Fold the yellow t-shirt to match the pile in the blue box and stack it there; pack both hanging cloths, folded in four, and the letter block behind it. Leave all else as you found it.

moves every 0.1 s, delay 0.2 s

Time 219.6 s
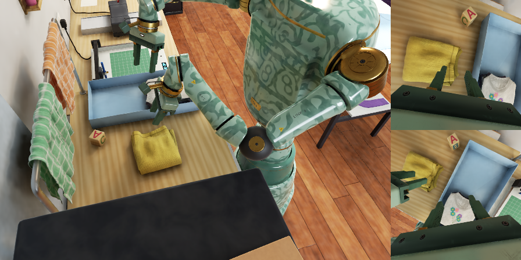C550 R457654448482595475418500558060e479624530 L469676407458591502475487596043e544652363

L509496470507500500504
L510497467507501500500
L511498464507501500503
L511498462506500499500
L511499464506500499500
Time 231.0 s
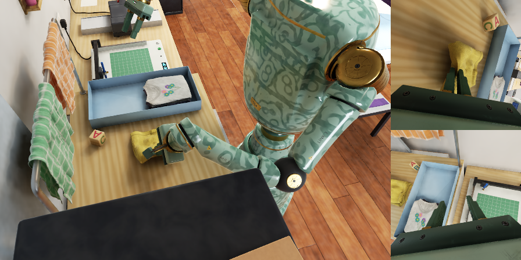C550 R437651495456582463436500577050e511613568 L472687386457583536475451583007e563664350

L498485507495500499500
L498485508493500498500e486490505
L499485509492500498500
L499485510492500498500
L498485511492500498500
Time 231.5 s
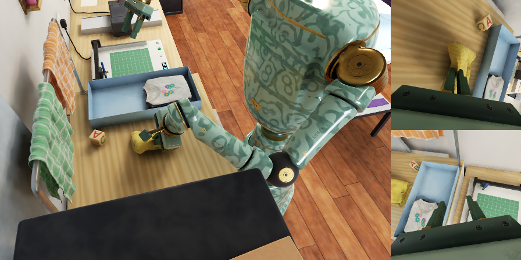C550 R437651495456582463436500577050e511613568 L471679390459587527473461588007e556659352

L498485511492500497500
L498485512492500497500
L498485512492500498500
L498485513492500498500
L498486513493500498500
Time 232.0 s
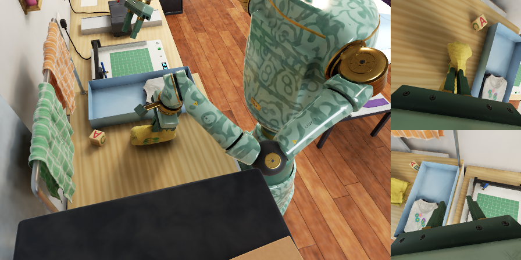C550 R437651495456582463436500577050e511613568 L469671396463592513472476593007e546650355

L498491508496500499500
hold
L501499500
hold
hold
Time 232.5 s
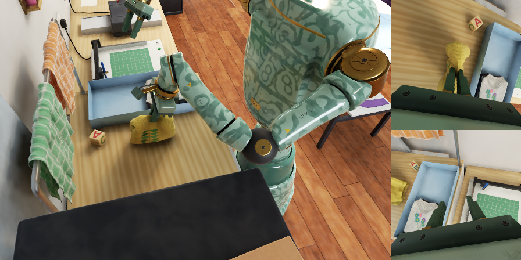C550 R437651495456582463436500577050e511613568 L469667400465593507471483594007e542645358

hold
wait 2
R501499500
R501494500e500495500 L501494500e500488496
R501486500e500489500 L501486500e501472492
R501479500e500483500 L501478500e502463492
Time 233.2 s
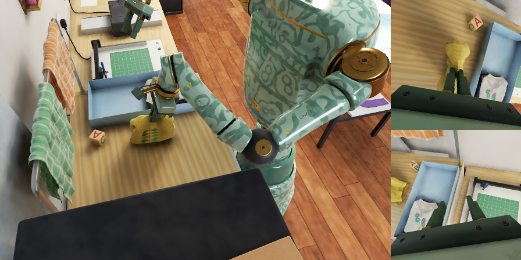C550 R437651495456582463436500577050e511613568 L469667400465593507472482594007e542645358

R501474500e500481500 L501474500e502460494
R501473501e500481499 L501472500e501460495
R500477500e500483499 L501476500e501466497
R500481499e500485499 L500480500e502472499
R500481500e500486499 L500481500e502474500
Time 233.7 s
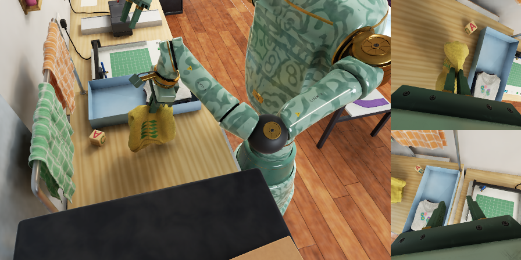C550 R437638495456581463436500577050e511602568 L469654400465593507471483594007e543623354

R501481501e500485500 L501481500e502474500
R501480500e500484499 L501481500e502472499
R500482500e499484499 L500483500e502472499
R500489500e500486499 L500489499500500499500e502478500
R500497499e500493500 Le502488499
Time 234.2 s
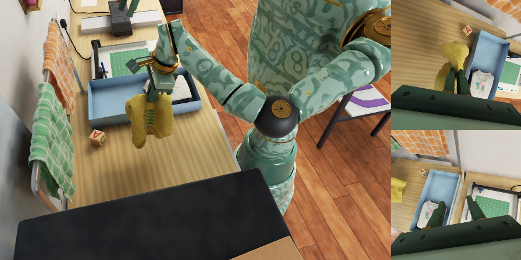C550 R437628495456582463436500577050e511594567 L469644400465593507472483594007e544608354

hold
hold
hold
hold
hold
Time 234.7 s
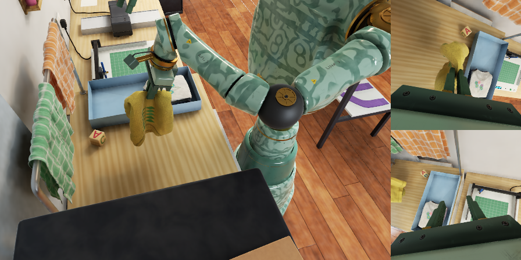C550 R437627495456582463436500577050e511592567 L468643400466594507471483594007e545605354

hold
hold
hold
hold
hold
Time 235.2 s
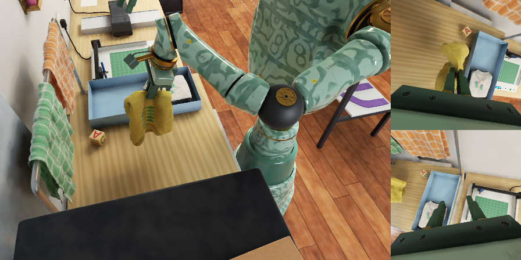C550 R437626495456582463436500577050e511592567 L469642400466594507471483594007e545605354

hold
hold
hold
hold
hold
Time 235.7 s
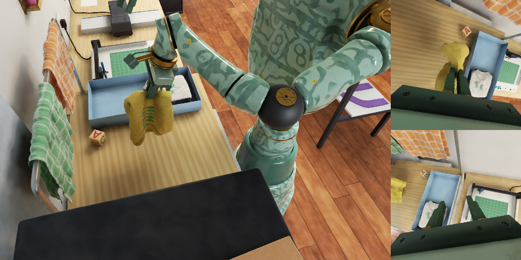C550 R437626495456582463436500577050e511592567 L469642400466594507471483594007e545605354

hold
hold
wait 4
L499500509497505501500
L497500517495510502500
L496500520494512502500
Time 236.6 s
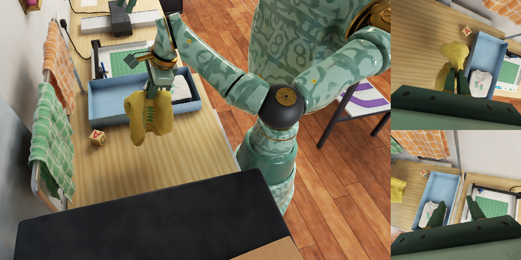C550 R437626495456582463436500577050e511592567 L468642400466594507472483595007e544605355

L497500520494512503500
L497500519494512503500
L497500518494512502500
L497500518494511502500
L497500519494511503500
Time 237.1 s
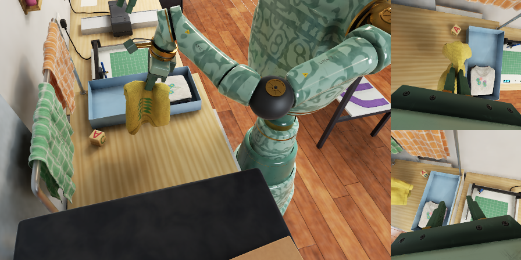C550 R437626495456582463436500577050e511592567 L466643411463593504495493600007e540604362

L497500519494512503500
L497500518495512502500
L497500518495514502500
L497500518495516503500
L498500519496517503500
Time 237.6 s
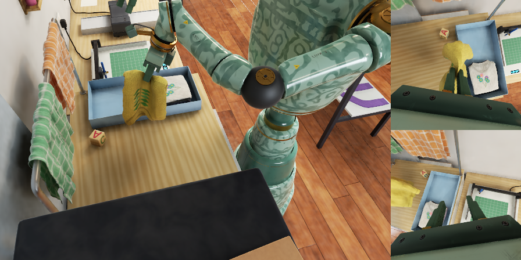C550 R437626495456582463436500577050e511592567 L464643420460592503515503599007e537604368

L498500519496517503500
L498500519496517503500
L498501519496517503500
L498501518496517503500
L498500518496517503500
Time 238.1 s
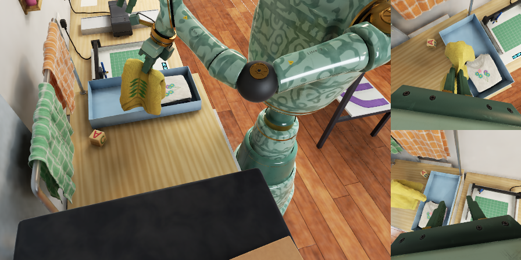C550 R437626495456582463436500577050e511592567 L462644431457590509548514587007e535606375

L498500517496517503500
L499501517496517503500
L499501516496517503500
L498501515496517503500
L498501515496514503500
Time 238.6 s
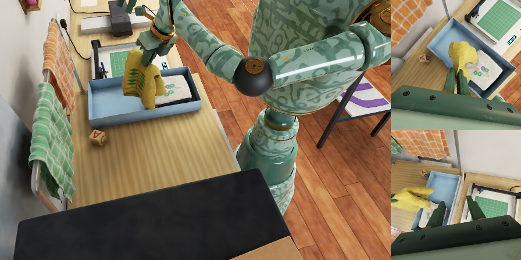C550 R437626495456582463436500577050e511592567 L461644441457589516572523566007e534607381

L499502514496510504500
L499502513496508504500
L498503512496508504500
L498503512496508504500
L499503512496508503500
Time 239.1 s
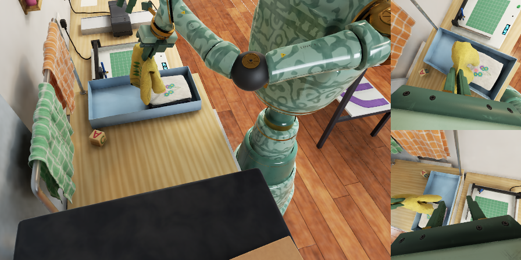C550 R437626495456582463436500577050e511592567 L460646449455587519583533546007e534607386

L499504511495509503500
L499504512495509504500
L498505510496508504500
L499504509497508504500
L500502506498505502500
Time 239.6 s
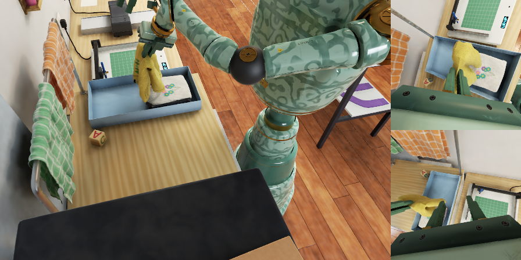C550 R437626495456582463436500577050e511592567 L459648455453586519586541529007e533607392

hold
hold
hold
hold
hold
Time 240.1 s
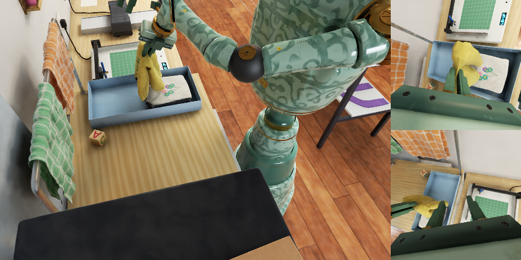C550 R437626495456582463436500577050e511592567 L458649457452585520587544522007e533608393

hold
hold
hold
hold
hold
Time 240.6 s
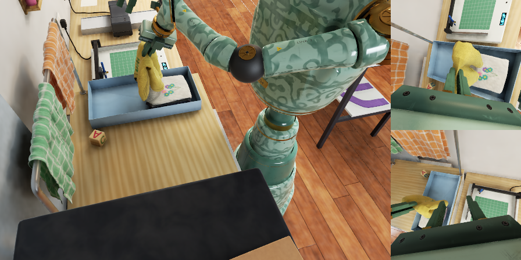C550 R437626495456582463436500577050e511592567 L458649457452585520587544522007e533608393

hold
hold
hold
hold
hold
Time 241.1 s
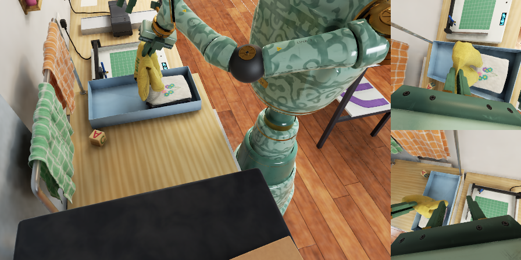C550 R437626495456582463436500577050e511592567 L458649457452585520587544522007e533608393

hold
L500500499500500501500
L496500499499500504500
L492500499498500508500
L491500498497500510500
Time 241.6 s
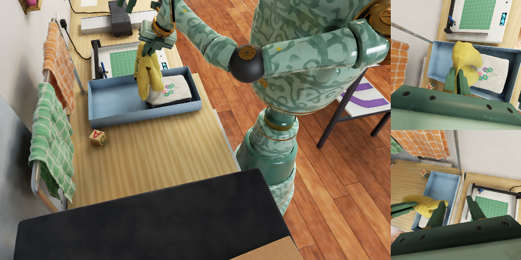C550 R437626495456582463436500577050e511592567 L458649457451585519586545522007e533608393

L491501498497500510500
L491502498498500510500
L491503498498500510500
L492503498498500510500
L492504498498500510500
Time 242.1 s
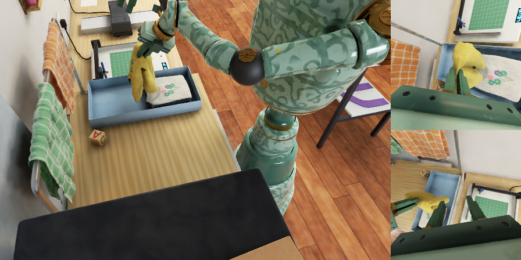C550 R437626495456582463436500577050e511592567 L453650456436576515577561520007e534610392

L492504498497500510500
L493504498498500510500
L494506499498500508500
L494509498498500505500
L494510498499500504500
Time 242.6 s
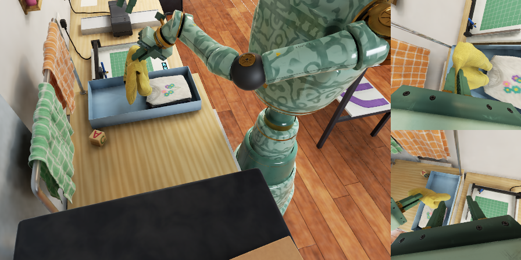C550 R437626495456582463436500577050e511592567 L448653455424563512565575517007e535614392

L494512498499500505500
L494513498499500505500
L495513499499500504500
L498508499500500503500
hold
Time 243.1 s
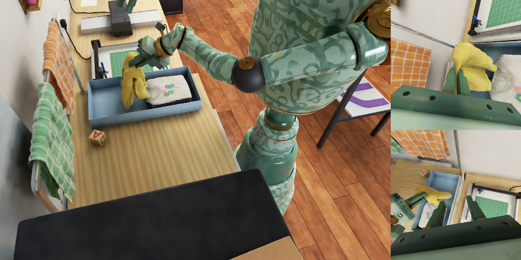C550 R437626495456582463436500577050e511592567 L445659454419557511558580515007e536618394

hold
hold
hold
hold
hold
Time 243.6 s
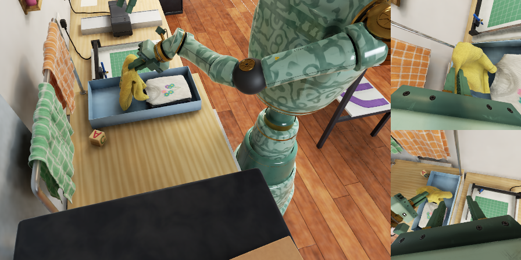C550 R437626495456582463436500577050e511592567 L444661454417555511556581515007e537618394

hold
L500500500
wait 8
L494499497499501502500
L488498495499502504500
L487498496499502504500
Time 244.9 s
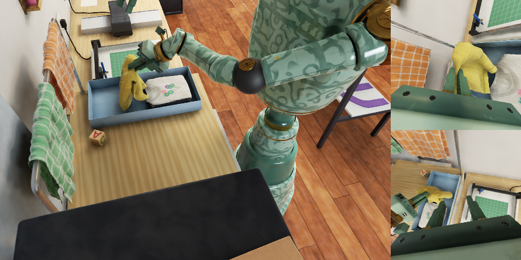C550 R437626495456582463436500577050e511592567 L444661454417555511556581514007e537618395

L488498497499502504500
L490498497499503505500
L492499497499503505500
L494499497499502505500
L497499499500502504500
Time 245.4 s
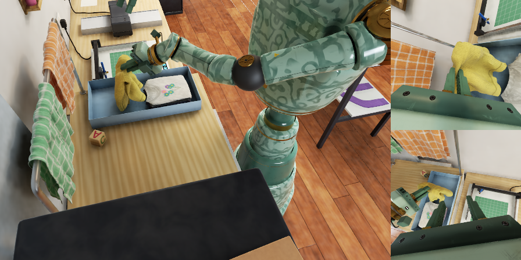C550 R437626495456582463436500577050e511592567 L437660452414549514550586510007e536617396

L499502499
L501507500500501501500
L502511500
L503515500e502505504
L504517501
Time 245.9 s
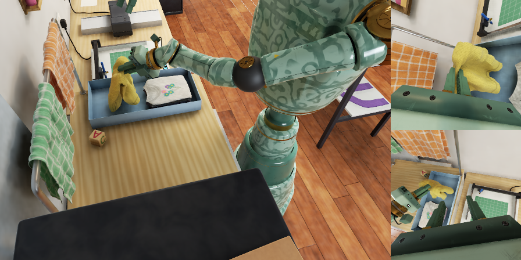C550 R437626495456582463436500577050e511592567 L436662451412545516546588508007e537619396

L505517501500501500500
L505514501
L505511501
L507508502500499500500
L508505502500498499500
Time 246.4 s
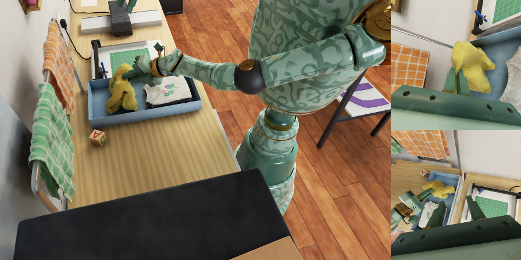C550 R437626495456582463436500577050e511592567 L438671452412545517546588508007e539623398

L510504502500498498500
L512503503500498498500
L515503504500498498500
L517502505501498498500
L518502506501497498500
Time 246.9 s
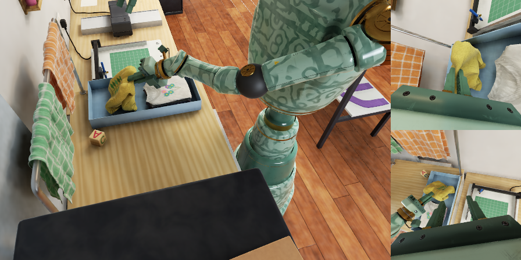C550 R437626495456582463436500577050e511592567 L442674453413546514548587509007e540626397

L518502506
L520501506500498499500e503506496
L520500506500498498500
L513500504
L504500501500499500500
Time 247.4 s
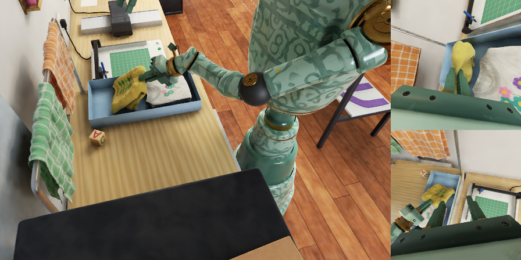C550 R437626495456582463436500577050e511592567 L453675457414549510550586512007e543630394

L500500500
hold
hold
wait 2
L506503502
L512507503
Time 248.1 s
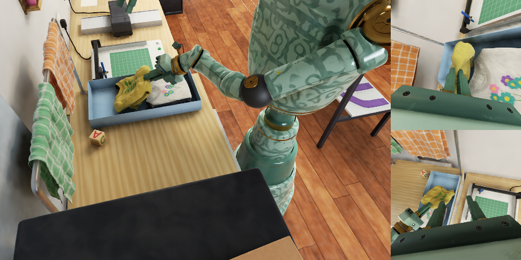C550 R437626495456582463436500577050e511592567 L455675457414550509551585513007e543631394

L515509504
L515508504
L514507504
L513507504
L513506504
